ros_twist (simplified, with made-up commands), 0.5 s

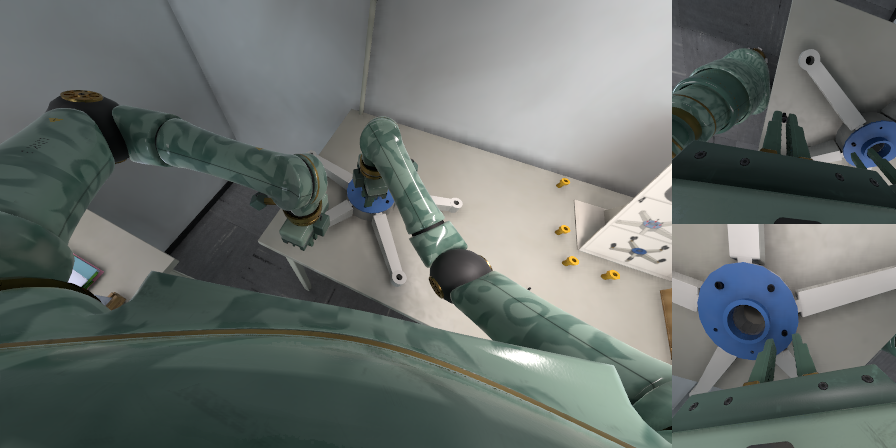R 479 -6 93, 1 1 -100, -93 -36 -1, 24. L 310 109 141, 0 0 -100, 97 -23 0, 8. Base. Camera 115 12 617, 45 9 -89, 19 -98 0

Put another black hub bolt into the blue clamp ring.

right_twist: {linear: {x: 0.001, y: -0.001, z: 0.000}, angular: {x: 0.00, y: 0.00, z: 0.00}}
right_gripper: {position: 0.024}
left_twist: {linear: {x: 0.000, y: 0.001, z: 0.000}, angular: {x: 0.00, y: 0.00, z: 0.00}}
left_gripper: {position: 0.000}
cmd_vel: {linear: {x: 0.021, y: -0.087}, angular: {z: -0.229}}
